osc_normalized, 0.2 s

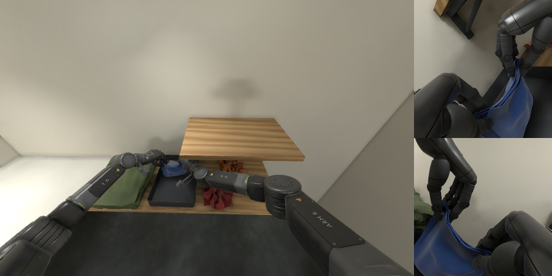R 626 145 136, 50 36 -78, 64 45 62, 0, tips 15 39 126, 20 55 126, 3 53 127, -13 47 122, -28 49 109. L 626 247 137, 28 -20 -94, -77 54 -34, 1, tips 15 -40 125, 21 -56 126, 4 -54 126, -12 -48 122, -28 -49 109. Base. Head 0 35. Camera 82 2 707, 81 0 -58, 0 -100 0

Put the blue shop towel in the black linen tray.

[-0.115, 0.003, -0.098, -0.072, 0.088, 0.005, 1.00, 0.000, 0.000, 0.000, 0.000, 0.000, 0.000, 0.000, 0.000, 0.000, 0.000, 0.000, 0.000, 0.000, 0.000, 0.000, -0.111, -0.001, -0.098, 0.030, 0.045, -0.005, 1.00, 0.000, 0.000, 0.000, 0.000, 0.000, 0.000, 0.000, 0.000, 0.000, 0.000, 0.000, 0.000, 0.000, 0.000, 0.000, 0.000, 0.000, 0.000, 0.000, 0.000]
